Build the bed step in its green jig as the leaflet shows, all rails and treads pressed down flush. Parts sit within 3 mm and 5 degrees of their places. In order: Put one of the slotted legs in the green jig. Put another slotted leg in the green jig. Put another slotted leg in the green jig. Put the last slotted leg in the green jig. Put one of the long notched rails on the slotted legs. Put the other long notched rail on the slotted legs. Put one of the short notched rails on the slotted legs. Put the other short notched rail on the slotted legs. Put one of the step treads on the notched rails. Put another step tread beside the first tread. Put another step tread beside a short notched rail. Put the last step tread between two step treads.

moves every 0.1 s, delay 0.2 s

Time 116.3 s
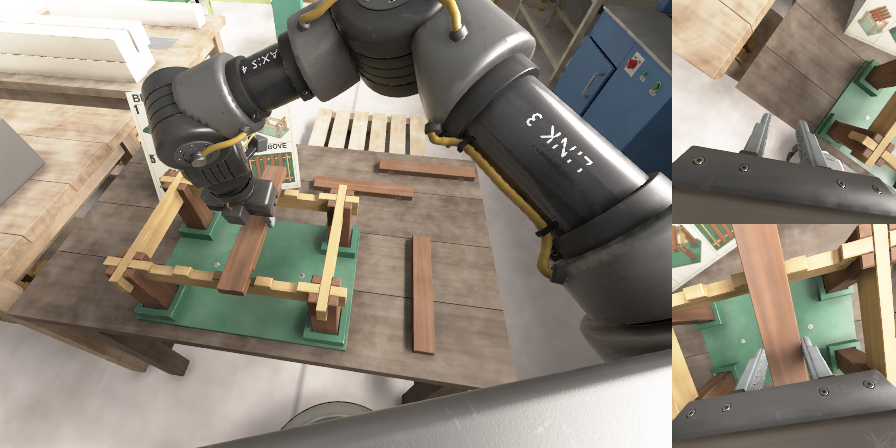C553 R462623343504597524599500485045e514528325 L350614316492594533597500525036e341544235 E490553

hold
hold
hold
R500500500
R500502500
R500504500
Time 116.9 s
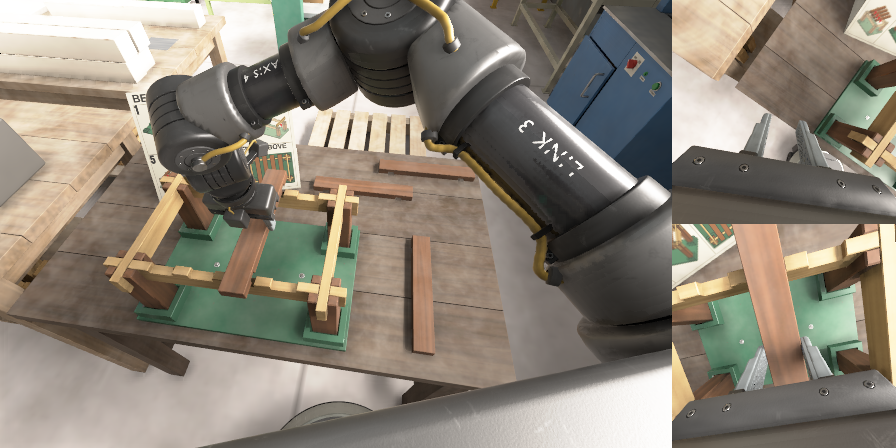C553 R462624343504597524599500485045e514530326 L350614316492594533597500525036e341544235 E490553

R501505500
R501506500
R501506499
R500506499
R500505500
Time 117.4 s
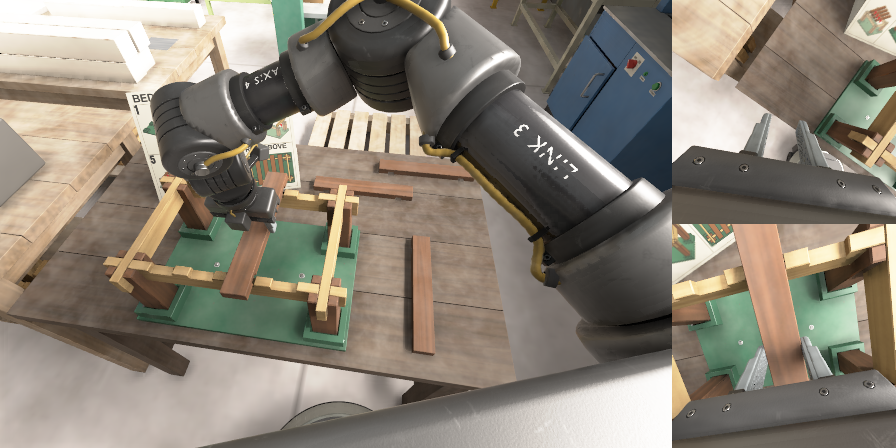C553 R462627343504597524599500485045e514532326 L350614316492594533597500525036e341544235 E490553

R500505500
R500505500
R500506500
R500506500
R500506500
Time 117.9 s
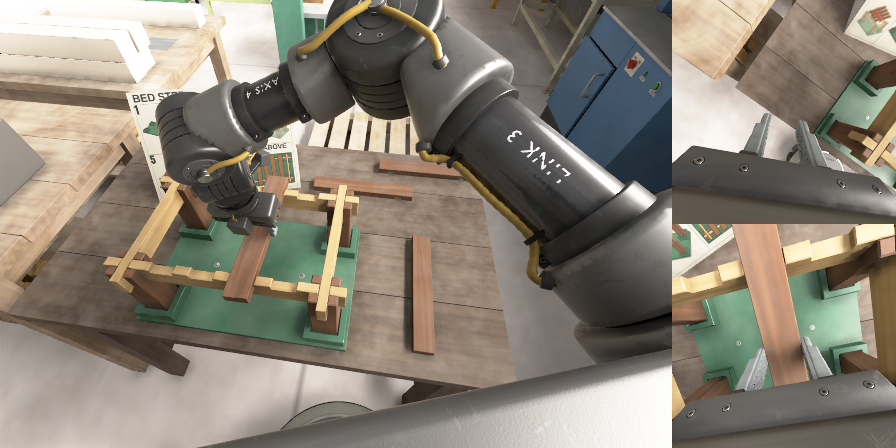C553 R462630343504597524599500485045e513534327 L350614316492594533597500525036e341544235 E490553

R501506500
R501506500
hold
hold
hold
R501503500
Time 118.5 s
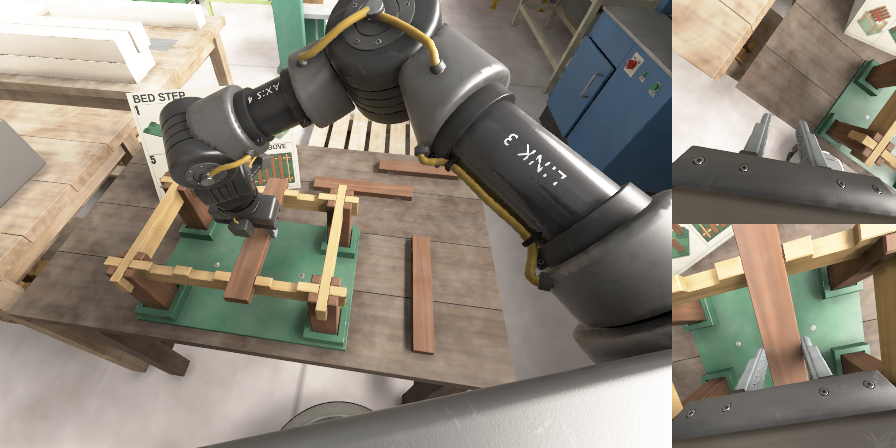C553 R462631344503597524599500485045e513535327 L350614316492594533597500525036e341544236 E490553

R501500500500500500519
hold
hold
hold
R500499499
hold
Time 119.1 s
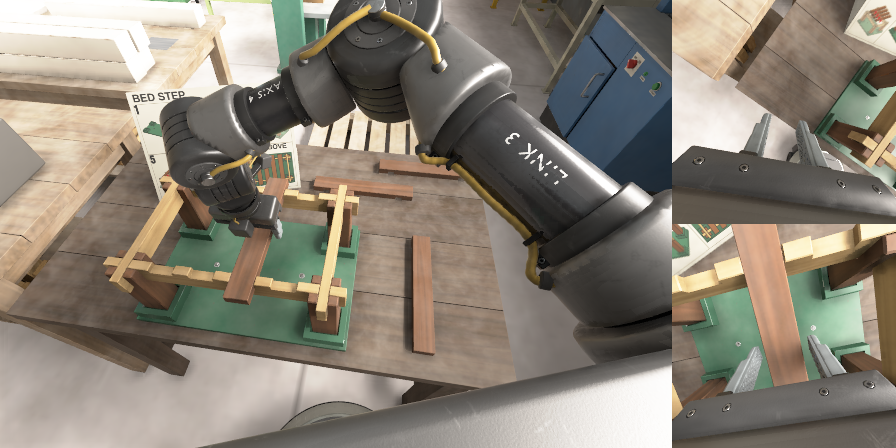C553 R462631343503597524599500485064e514535327 L350614316492594533597500525036e341544235 E490553

hold
hold
R501495500
R501489500
R504481501
R510476501
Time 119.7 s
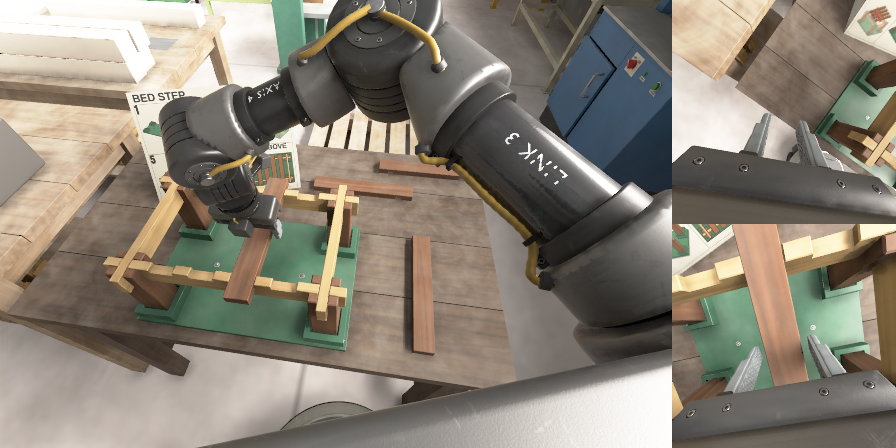C553 R462630343503597524599500485064e514534327 L350614316492594533597500525036e341544235 E490553

R521474503
R531477505501500499500
R543485507e537481512
R551492508e543485514
R556497508501501500500
